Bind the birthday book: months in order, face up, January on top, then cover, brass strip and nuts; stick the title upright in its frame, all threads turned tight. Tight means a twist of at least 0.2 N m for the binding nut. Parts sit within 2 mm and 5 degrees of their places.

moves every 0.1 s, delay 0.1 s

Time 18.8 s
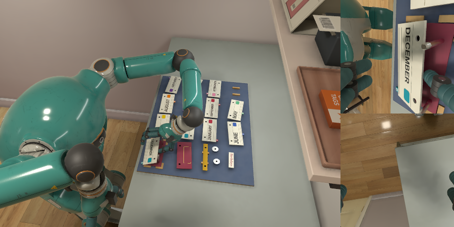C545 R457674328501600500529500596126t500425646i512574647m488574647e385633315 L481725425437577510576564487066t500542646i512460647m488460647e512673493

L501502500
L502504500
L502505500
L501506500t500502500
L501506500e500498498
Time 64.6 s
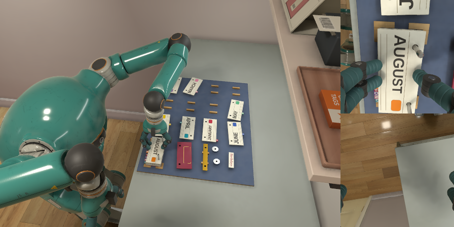C545 R457674328501600500529500596126t500425646i512574647m488574647e385633315 L483728427499600499599501483038t500529645i512473647m488473647e508657497

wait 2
Lt500488497i500509498m500509498
L500497500t500496499i500501499m500501499
L500490500t500506500i500493500m500493500
L501483503t500510500i500490500m500490500
L503476516t500511500i500490500m500490500
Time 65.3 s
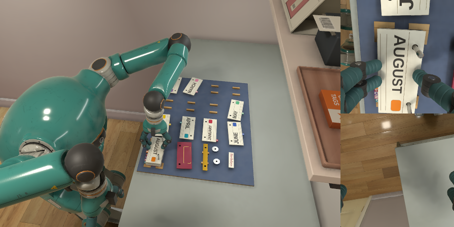C545 R457674328501600500529500596126t500425646i512574647m488574647e385633315 L483728427499600499599501483039t500528645i512473647m488473646e508657497

L505473534501499500500t500506500i500494500m500494500
L507481549500498500500i500498500m500498500
L508494557500497500500e473501563
L507512553501497500500e474509556
L505525541501497499500e479513541
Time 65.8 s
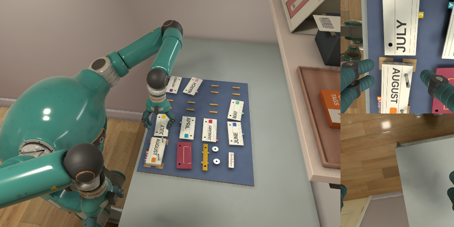C545 R457674328501600500528499596126t500425646i512574647m488574647e385633314 L487717447499600499599500486058t500538645i512463647m488463646e499654521

L503527524
L502521509500498500500
L501511502
L500503500
hold
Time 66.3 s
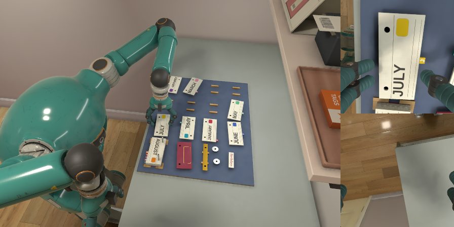C545 R457674328501600500529500596126t500425646i512574647m488574647e385633314 L489728459500600499599500490058t500538645i512463647m488463646e494660533

hold
L500504499t500495500i500505500m500505500
L500508499
L500507500t500495500i500505500m500505500
L500504500t500495500i500505500m500505500
Lt500495500i500505500m500505500
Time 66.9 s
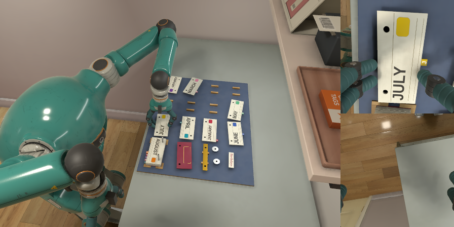C545 R457674328501600500529500596126t500425646i512574647m488574647e385633314 L488730458500600499599500490051t500534645i512467647m488467646e495661533

L500500500t500495500i500505500m500505500
Lt500495500i500505500m500505500
Lt500495500i500505500m500505500
Lt500495500i500505500m500505500
Lt500498500i500502500m500502500
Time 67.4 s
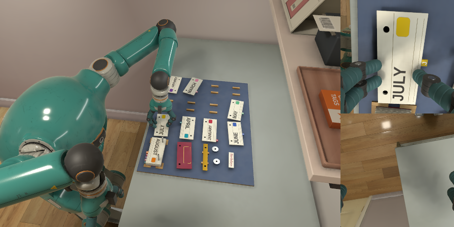C545 R457674328501600500529500596126t500425646i512574647m488574647e385633315 L488730458500600499599500490038t500528646i512473647m488473647e495661533

Lt500493498i500506499m500505499
L500500500t500488496i500509497m500509497
L500493500t500486495i500511497m500511497
L500484500
L500473499
L500467498500501500500
L500475494500504500500
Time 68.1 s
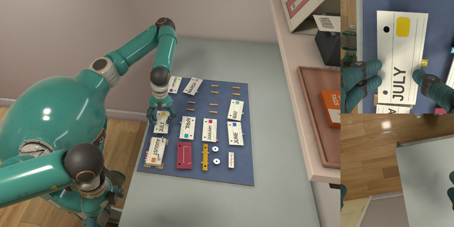C545 R457674328501600500528500596126t500425646i512574647m488574647e385633315 L488724458500600499599500490038t500528645i512473647m488473647e493658533

L499488489500510500500e505492489
L499494487501521500500e509495485
L499496487501532500500e510498485
L498498487500540500500e510502486
L498499486500546500500e510502486
